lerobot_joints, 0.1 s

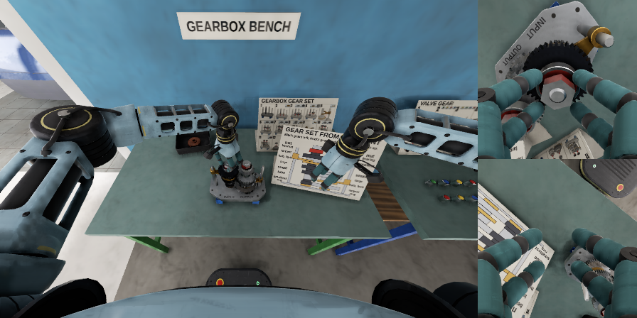R joints 117 71 -117 127 -84 84 110, 382 -260 310, 0 0 -100, -56 83 0, 26, tips 19 -21 131, 19 21 130, -19 22 131, -19 -21 131. L joints 91 18 -104 81 -87 76 108, 502 40 231, 0 0 -100, 71 71 0, 27, tips 18 22 131, 19 -21 131, -19 -22 131, -19 21 131. Torso joints 852. Base. Head 0 52. Camera 130 -1 726, 62 0 -78, 0 -100 0
{"right_j1.pos": 117.4, "right_j2.pos": 70.8, "right_j3.pos": -117.3, "right_j4.pos": 127.2, "right_j5.pos": -83.9, "right_j6.pos": 83.7, "right_j7.pos": 109.6, "right_grip.pos": 23, "right_thumb_x.pos": 18.5, "right_thumb_y.pos": -21.2, "right_thumb_z.pos": 130.8, "right_index_x.pos": 18.6, "right_index_y.pos": 21.1, "right_index_z.pos": 130.5, "right_middle_x.pos": -18.6, "right_middle_y.pos": 21.6, "right_middle_z.pos": 130.8, "right_ring_x.pos": -18.6, "right_ring_y.pos": -20.9, "right_ring_z.pos": 130.9, "left_j1.pos": 91.4, "left_j2.pos": 17.7, "left_j3.pos": -104.0, "left_j4.pos": 81.4, "left_j5.pos": -86.7, "left_j6.pos": 76.5, "left_j7.pos": 108.0, "left_grip.pos": 24, "left_thumb_x.pos": 18.4, "left_thumb_y.pos": 21.5, "left_thumb_z.pos": 130.8, "left_index_x.pos": 18.6, "left_index_y.pos": -21.4, "left_index_z.pos": 130.8, "left_middle_x.pos": -18.6, "left_middle_y.pos": -21.6, "left_middle_z.pos": 130.8, "left_ring_x.pos": -18.6, "left_ring_y.pos": 21.1, "left_ring_z.pos": 130.7, "t1.pos": 852.2, "forward.pos": 0.0, "left.pos": 0.0, "turn_left.pos": 0.0, "pan.pos": 0.1, "tilt.pos": 51.5}

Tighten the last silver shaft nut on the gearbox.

{"right_j1.pos": 117.4, "right_j2.pos": 70.8, "right_j3.pos": -117.3, "right_j4.pos": 127.2, "right_j5.pos": -83.9, "right_j6.pos": 83.7, "right_j7.pos": 109.6, "right_grip.pos": 23, "right_thumb_x.pos": 18.2, "right_thumb_y.pos": -21.6, "right_thumb_z.pos": 131.0, "right_index_x.pos": 18.6, "right_index_y.pos": 21.0, "right_index_z.pos": 130.5, "right_middle_x.pos": -18.6, "right_middle_y.pos": 21.7, "right_middle_z.pos": 130.4, "right_ring_x.pos": -18.6, "right_ring_y.pos": -20.8, "right_ring_z.pos": 131.0, "left_j1.pos": 91.7, "left_j2.pos": 17.5, "left_j3.pos": -104.4, "left_j4.pos": 81.3, "left_j5.pos": -86.4, "left_j6.pos": 76.4, "left_j7.pos": 146.5, "left_grip.pos": 17, "left_thumb_x.pos": 18.4, "left_thumb_y.pos": 17.5, "left_thumb_z.pos": 130.8, "left_index_x.pos": 18.6, "left_index_y.pos": -17.4, "left_index_z.pos": 130.8, "left_middle_x.pos": -18.6, "left_middle_y.pos": -17.6, "left_middle_z.pos": 130.8, "left_ring_x.pos": -18.6, "left_ring_y.pos": 17.1, "left_ring_z.pos": 130.7, "t1.pos": 852.2, "forward.pos": 0.0, "left.pos": 0.0, "turn_left.pos": 0.0, "pan.pos": 0.1, "tilt.pos": 51.5}
